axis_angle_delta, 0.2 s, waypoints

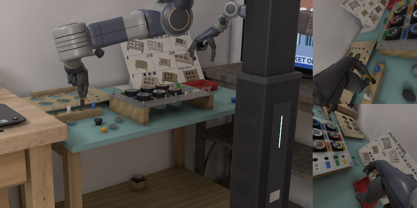R 452 -269 173, 0 0 -100, 79 62 0, 62, tips 15 8 124, 24 85 125, 6 85 125, -10 40 66, -21 39 60. L 482 300 91, 0 0 -100, -77 64 0, 7, tips 16 -38 123, 23 -61 124, 6 -60 124, -10 -42 56, -22 -41 51. Base. Camera -924 1021 500, 77 -58 -27, -60 -80 1

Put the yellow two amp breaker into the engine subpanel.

right position: 0.0 0.0 0.0; thumb: 0.0 0.0 0.0; index: 0.0 0.1 0.0; middle: 0.0 0.0 0.0; ring: 0.0 0.1 -0.1; little: 0.0 0.0 0.0
left position: -0.6 -2.2 3.7; gripper: 0.0; thumb: 0.0 -0.5 -0.1; index: -0.1 0.3 -0.1; middle: 0.0 0.3 -0.1; ring: -0.1 -0.1 -0.1; little: 0.0 -0.1 -0.1
base: 0.0 0.0 0.0
